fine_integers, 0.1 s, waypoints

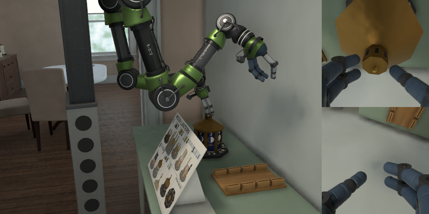R 541 -342 480, 48 -13 -87, -20 95 -25, 24, tips 0 -21 145, 12 20 147, -12 20 147. L 518 79 219, 31 -11 -95, 22 97 -4, 40, tips 0 29 145, 12 -30 147, -12 -28 147. Base. Camera -138 -1228 682, 28 92 -29, 95 -30 -2
54091,-34249,47953,-3463,26268,-2702,2375,0,-2098,14496,1152,1989,14652,-1151,1985,14652,51771,7905,21874,3061,28010,-1090,4036,0,2861,14450,1152,-2980,14657,-1151,-2789,14659,0,0,0

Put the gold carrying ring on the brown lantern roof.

54031,-34246,47981,-3551,26259,-2655,2374,0,-2150,14492,1151,1958,14640,-1151,1995,14647,51373,9080,25201,3095,28038,-1029,4744,0,3198,14504,1151,-3216,14656,-1152,-3186,14646,10,-53,-7
